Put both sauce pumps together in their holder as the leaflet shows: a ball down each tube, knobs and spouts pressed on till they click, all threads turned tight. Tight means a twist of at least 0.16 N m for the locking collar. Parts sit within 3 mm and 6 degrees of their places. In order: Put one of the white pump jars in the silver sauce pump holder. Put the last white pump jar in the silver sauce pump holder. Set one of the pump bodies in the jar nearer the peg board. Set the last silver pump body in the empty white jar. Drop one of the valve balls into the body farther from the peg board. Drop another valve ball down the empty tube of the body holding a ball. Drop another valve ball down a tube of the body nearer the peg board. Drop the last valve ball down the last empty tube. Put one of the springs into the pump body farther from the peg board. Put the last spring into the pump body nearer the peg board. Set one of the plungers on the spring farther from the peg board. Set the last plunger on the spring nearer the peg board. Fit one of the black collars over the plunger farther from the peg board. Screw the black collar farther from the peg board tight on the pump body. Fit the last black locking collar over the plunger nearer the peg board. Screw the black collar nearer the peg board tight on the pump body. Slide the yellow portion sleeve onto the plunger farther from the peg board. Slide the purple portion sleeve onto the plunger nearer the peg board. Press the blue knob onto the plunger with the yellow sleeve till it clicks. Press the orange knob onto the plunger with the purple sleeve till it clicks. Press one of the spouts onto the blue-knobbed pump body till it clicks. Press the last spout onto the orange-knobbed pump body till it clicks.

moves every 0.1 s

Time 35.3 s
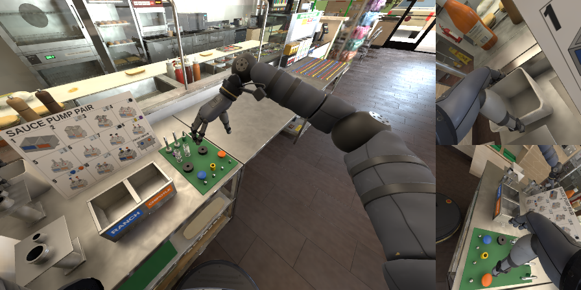C544 R498578343500600500410500456096t515488623i521606624m504606625r487607622l472604602e580548310 L308609323500600501574500433096t515513622i521394624m504399625r488399621l471398604e362548236

R541500496500507500500e540502486 Lt500487503i500502501m500500501r500501500l501502501
R547500495500508500500e544501482 Lt500482504i500505502m500502501r500503501
R549500495499508500500e543502479 Lt501477504i500509503m500504501
R549500495499508500500e539504477 L500502500t500479504i500511504l499500500
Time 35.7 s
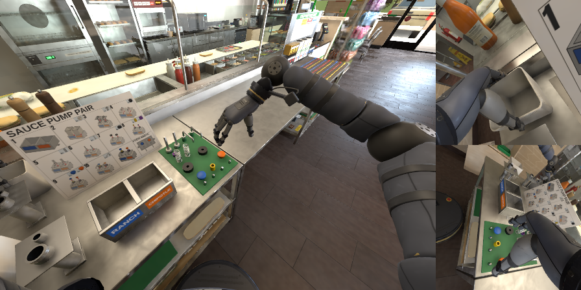C544 R519578340499600500405500468096t515488623i521606624m504606625r487607622l472604602e598550302 L308609323500600500574500433096t515511623i521392623m504398625r488398621l472400605e362548236

R548500495500508500500e538502475 L499500501m500505500
R548500495500508500500e536500473 L499497501t500481503
R549500495499508500500 L500492500i499510503l500499499
R550500495499508499500 L500483500t500479504l500496498
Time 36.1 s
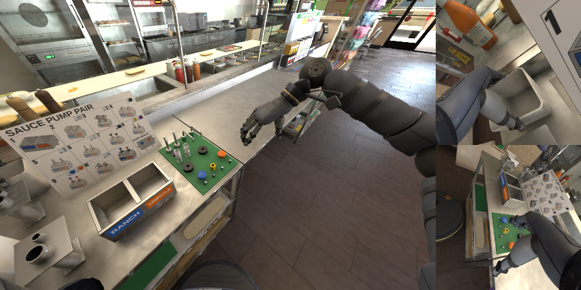C544 R541578338499600500402499480096t515488623i521606624m504606625r487607622l472604602e615550290 L308607323500600500574500433096t515512623i521392623m504399625r487399621l472400604e363548236

R551500494500508499500 L500475500
R550500494500508500500 L500463499l500496497
R549500495500508500500e522498471 L501452499r500502500l500499500
R547500495499507500500e519496472 L501447500m500503501l500501501
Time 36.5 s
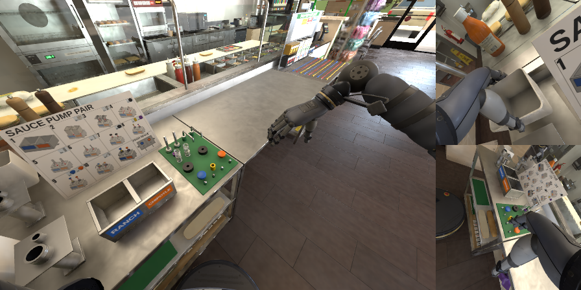C544 R563578336499600501400499492096t515488623i521606624m504606625r487607622l472604602e626551276 L308592323500600500574500433096t515513623i521392623m504399625r487399622l472396603e362548235

R543499495500506500500 L502446500
R532500497500505499500 L504446499500501500500r500503501l500499500
R521501498499504499500 L506446499500502500500l500501501
R511500499 L506447499500502500500
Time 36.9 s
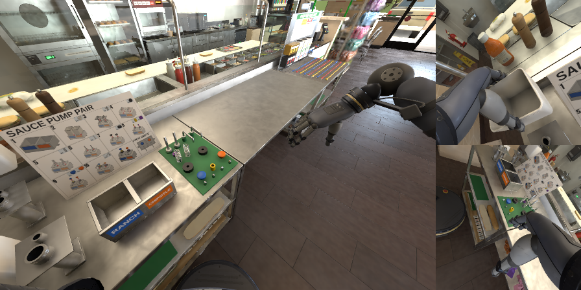C544 R578578334500600500400500500096t515488623i521606624m504606625r487607622l472604602e631551268 L310568323500600500573500432096t515513623i521392623m504399626r487399622l472396603e362547239

L507447499500502500500r501502500l500499499
L508446498500503500500r501501500l500501501
L511448498500504500500l500502501
L523460495499508500500
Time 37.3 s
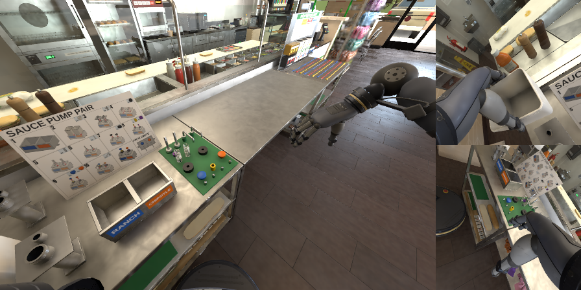C544 R579578334500600500400500501096t515488623i521606624m504606625r487607622l472604602e631551268 L313545322501600501570500429096t515513623i521392623m504399626r488399622l472399604e364545251

L537474493499513500500r500502500l500499500
L546489491500516501500
R500500499 L551501491500518500500
L553509492500519499500i500510503r500503501l500501501e496506470
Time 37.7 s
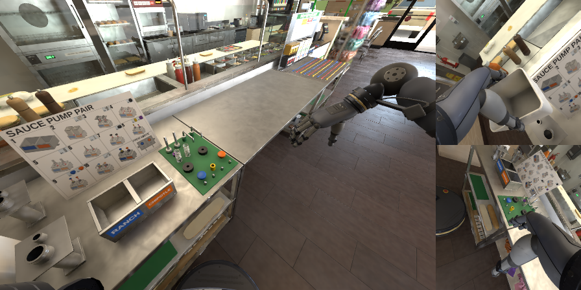C544 R578578334500600500400500501096t515488623i521606624m504606625r487607622l472604602e631551268 L332539318499600500552501415096t515513623i521392623m504399626r488399621l472400605e363546244

L554511494500519499500e498507474
L554512495500519499500
L554511495500518499500
L554511495499518499500t501478504i499510503r500501500l500499499
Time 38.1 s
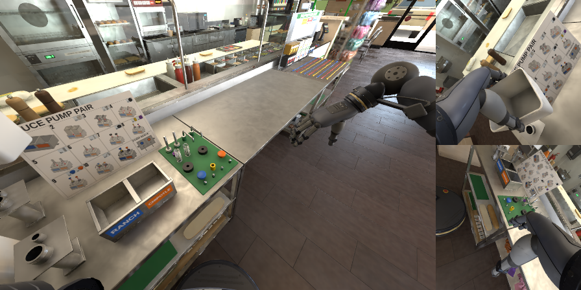C544 R578578334500600500400500501096t515488623i521606624m504606625r487607622l472604602e631551268 L356543315499600501526501403096t515513622i521393624m504399626r488399622l472401605e363548233

L554512496499518498500
L554512499500518498500l500495497
L554511500500518499500r500502500l500494496
L555511500500518499500
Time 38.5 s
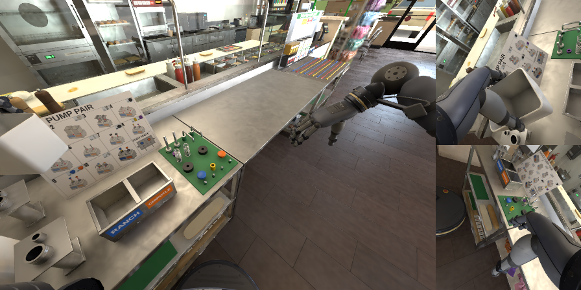C544 R578578334500600500400500501096t515488623i521606624m504606625r487607622l472604602e631551268 L379547314499600500499500400096t515513623i521393623m504399626r487399622l472396602e363548229

L555511501500518498500
L555511503500518498500
L555511504499517499500
L555511504499517499500
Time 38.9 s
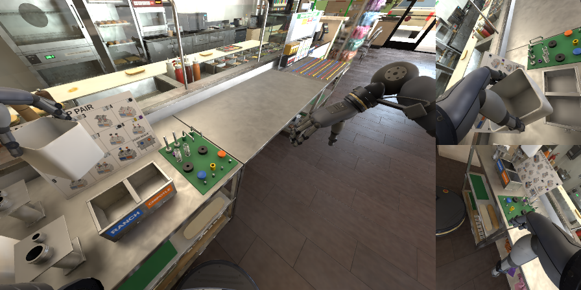C544 R578578334500600500400500501096t515488623i521606624m504606625r487607622l472604602e631551268 L403552315500600500473500404096t515513623i521393623m504399626r487399621l472394600e362547235

L555511505500517499500
L554510505500516499500
L553509506500516499500e503495534
L553509507500516499500
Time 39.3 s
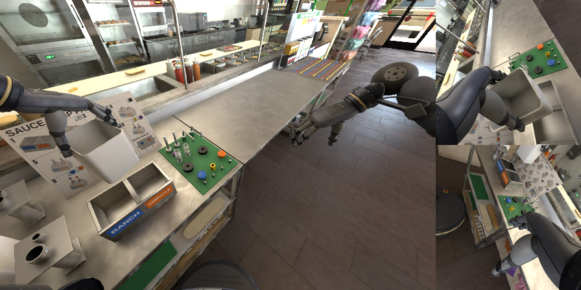C544 R578578334500600500400500501096t515488623i521606624m504606625r487607622l472604602e631551268 L427557317500600500450500414096t515513623i521393623m504399626r487399621l472394600e363547248

L553510508500516499500
L553510509500516499500e512492541
L552509509500516499500e515488541
L552507509501516500500e518492544
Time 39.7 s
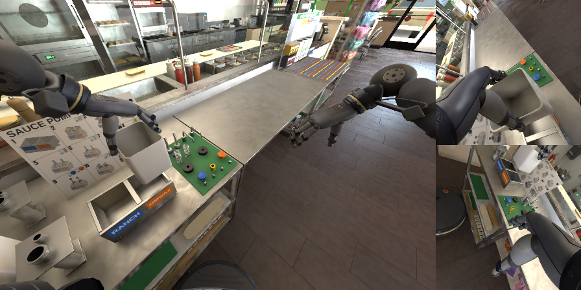C544 R578579334500600500400500501096t515488623i521606624m504606625r487607622l472604602e631551268 L450562321501600499430500429096t515513623i521393623m504399626r487399621l472394600e368544267

L552508510501515500500e524497548
L552509512500515499500e527497546
L552509513500515499500t499479504i500511504m501503500l500499500
L551508513500515499500
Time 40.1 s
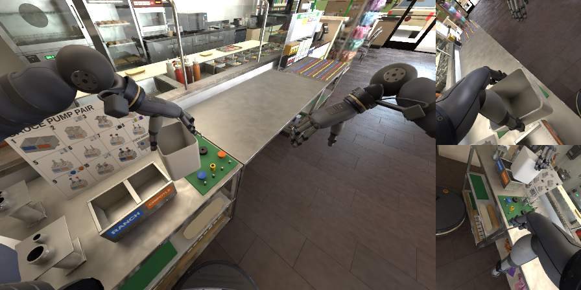C544 R578578334500600500400500501096t515488623i521606624m504606625r487607622l472604602e631551268 L473566326501600499415500447096t515513623i521393624m504399626r487399621l472394600e381542289

L551508513500515500500
L551508513501515500500
L551508514501514499500i499511503r501504501e543502533
L551508515500514499500e543503529
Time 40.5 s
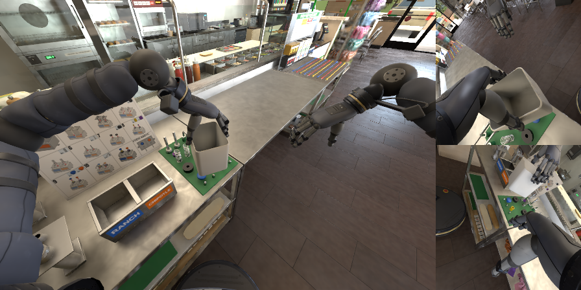C544 R578579334500600500400500501096t515488623i521606624m504606625r487607622l472604602e631551268 L493569331500600499406500466096t514511623i521393624m504398626r487398621l472393600e399543306

L549509515500514499500e546504526
L543513513501512499500
L533518510501509500500
L519520506501505500500t501481503m500505500r500504501
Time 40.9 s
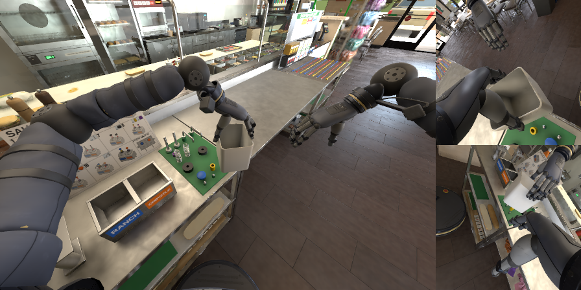C544 R578578334500600500400500501096t515488623i521606624m504606625r487607622l472604602e631551268 L515576338500600499401500486096t514511623i521394624m504398626r488398621l472393600e417546315

L507518502501502499500
L500510500
hold
hold
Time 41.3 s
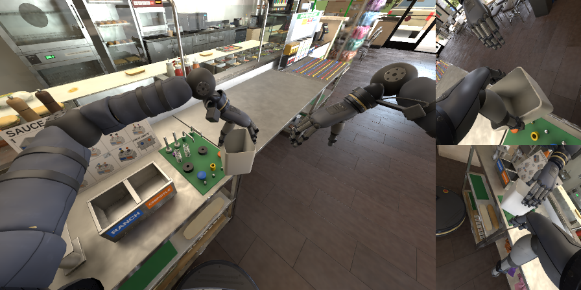C544 R578578334500600500400500501096t515488623i521606624m504606625r487607622l472604602e631551268 L517581339501600500401501488096t516510623i521394624m504398625r488398622l472393600e419549315

hold
hold
Lt498483503i500511503 B500500506
B500500518
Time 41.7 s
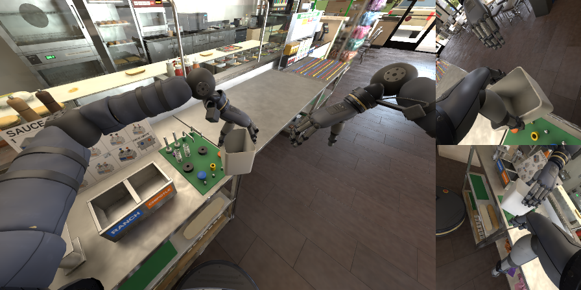C544 R578578334500600500400500501096t515488623i521606624m504606625r487607622l472604602e631551268 L517581339501600500401501488096t516510623i521394624m504398625r488398622l472393600e418549315

B500500531
R497499501 B500500542
B500500552
L498500500 B500500561
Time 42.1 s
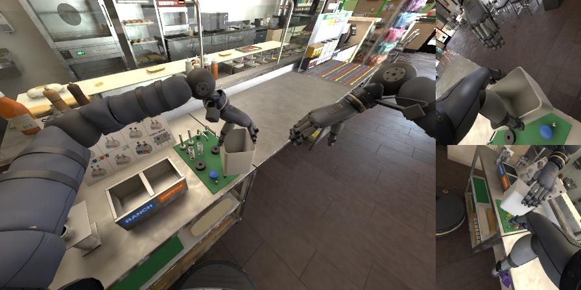C544 R578578334500600500400500501096t515488623i521606624m504606625r487607622l472604602e631551268 L517581339501600500401501488096t515511623i521395624m504398625r488398622l472393600e418549315

B500500568
R499500500 B500500572
L499499500 B500500574
B500500575
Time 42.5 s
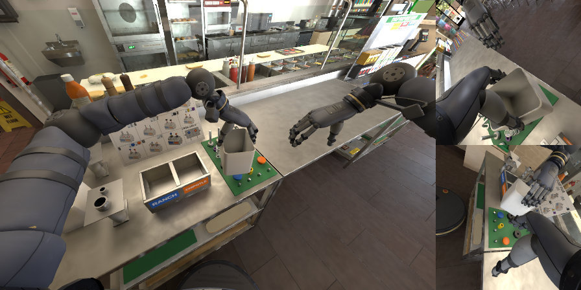C544 R578578334500600500400500501096t515488623i521606624m504606625r487607622l472604602e631551268 L517581339501600500401501488096t515511623i521395624m504398625r488398622l472393600e418549315

B500500574
B500500570
L500499499 B500500564
B500500557
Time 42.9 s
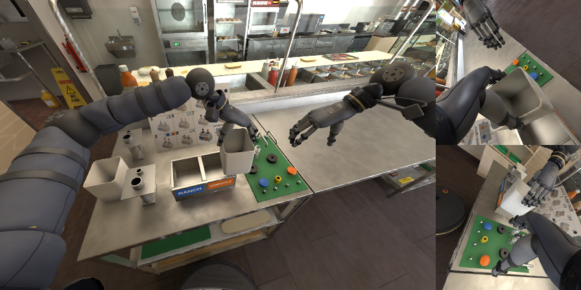C544 R578578334500600500400500501096t515488623i521606624m504606625r487607622l472604602e631551268 L517581339501600500401501488096t515511623i521395624m504398625r488398622l472393600e418550315

B500500548
L501499499 B500500537
R501499499 B500500524
L502499499 B500500512
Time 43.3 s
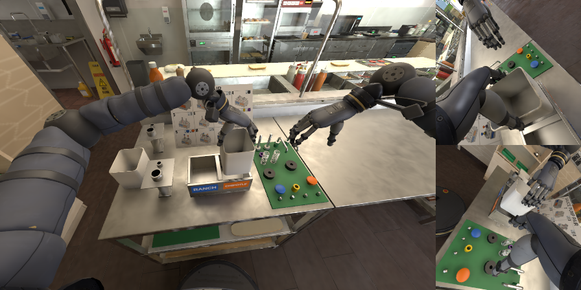C544 R578578334500600500400500501096t515488623i521606624m504606625r487607622l472604602e631551268 L517581339501600500401501488096t515511623i521395624m504398625r488398622l472393600e419550315

R502500498
hold
hold
hold
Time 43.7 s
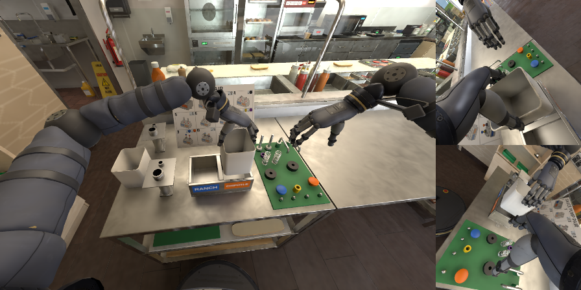C544 R578578334500600500400500501096t515488623i521606624m504606625r487607622l472604602e631551268 L517581339501600500401501488096t515511623i521395624m504398625r488398622l472393600e418549315

hold
L500497500
L500496500
L500503500
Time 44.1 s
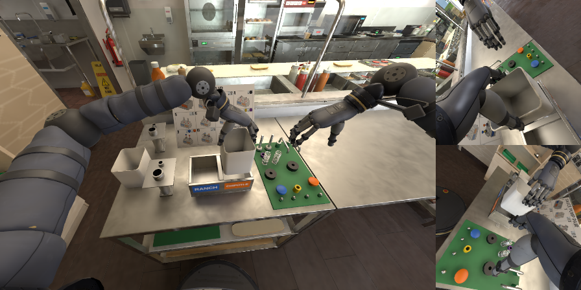C544 R578578334500600500400500501096t515488623i521606624m504606625r487607622l472604602e631551268 L517580339501600500401501488096t515511623i521395624m504398625r488398622l472393600e418549315

L500510500
L500508500
L500503500
hold
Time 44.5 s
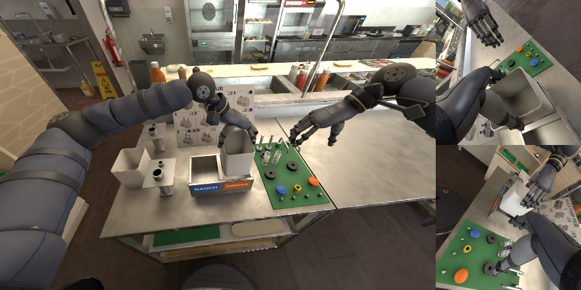C544 R578578334500600500400500501096t515488623i521606624m504606625r487607622l472604602e631551268 L517583339501600500401501488096t515511623i521395624m504398625r488398622l472393600e418551315

Lt500483503i501509503m499506501r500503501
hold
hold
L499499500i500512503
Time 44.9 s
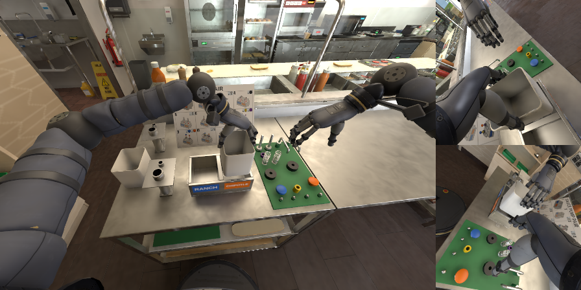C544 R578578334500600500400500501096t515488623i521606624m504606625r487607622l472604602e631551268 L517584339501600500401501488096t515511623i522393624m504398626r488398622l472393600e418551315

hold
L499499499
hold
hold
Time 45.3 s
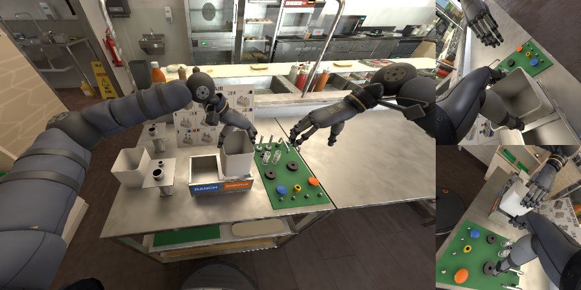C544 R578578334500600500400500501096t515488623i521606624m504606625r487607622l472604602e631551268 L517583339501600500401501488096t515511623i521395624m504398626r488398622l472393600e418551315

hold
L501502500500501500500
L502503501
L502502501500501500500
hold
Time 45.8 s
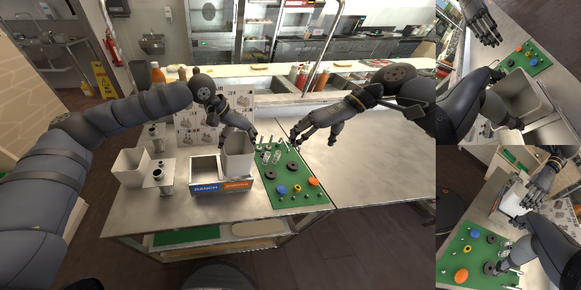C544 R578578334500600500400500501096t515488623i521606624m504606625r487607622l472604602e631551268 L518584339501600500401501489096t515511623i521395624m504398626r488398622l472393600e419552315

hold
hold
L499503499
L499507499
L500508500
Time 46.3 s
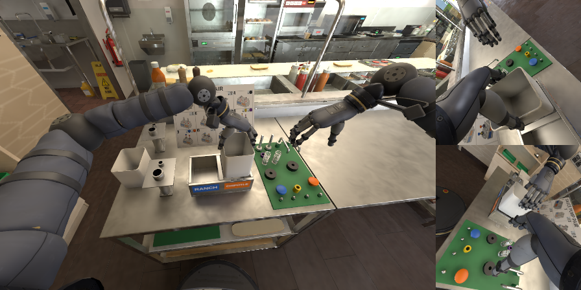C544 R578578334500600500400500501096t515488623i521606624m504606625r487607622l472604602e631551268 L518586339501600500401501489096t515511623i521395624m504398626r488398622l472393600e418553315

L500507500
L500504499
hold
L500499500
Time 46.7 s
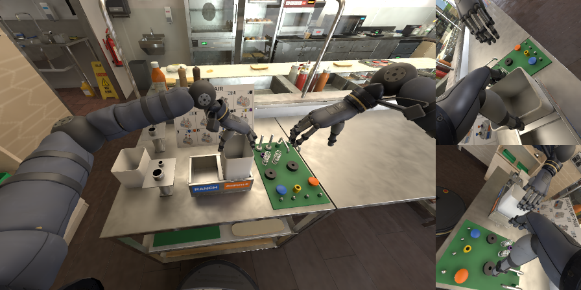C544 R578578334500600500400500501096t515488623i521606624m504606625r487607622l472604602e631551268 L518588339501600500401501489096t515511623i521395624m504398626r488398622l472393600e418554315

hold
L500500500
L500506499
L500514499
L500522499501500501500
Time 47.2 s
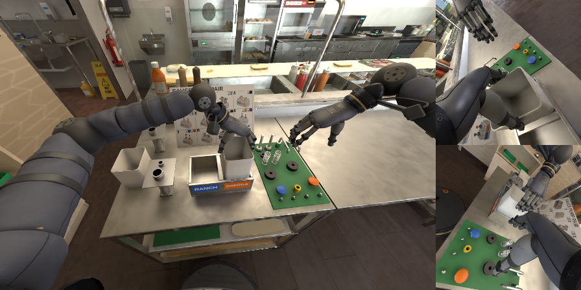C544 R578578334500600500400500501096t515488623i521606624m504606625r487607622l472604602e631551268 L518591339501600500401501489096t515511623i521395624m504398626r488398622l472393600e418555315

L500528500
L501527499e500509499
L500523499501500500500e500508499
L500517500
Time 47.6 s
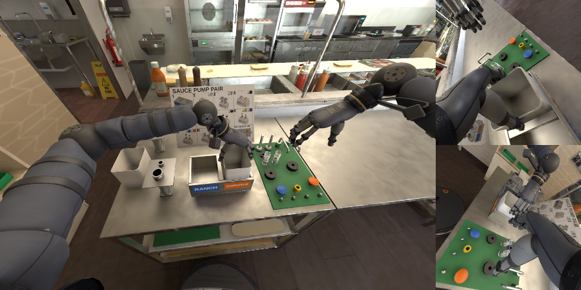C544 R578578334500600500400500501096t515488623i521606624m504606625r487607622l472604602e631551268 L518602339500600501401500489096t515511623i521395624m504398626r488398622l472393600e418560314

L500512500
L500505500
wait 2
Lt500491502i500505501m500503500r500501500
Lt500499500i500501500m500500501r500500501
Lt500502500i500498499m500498500r500498500l500498499
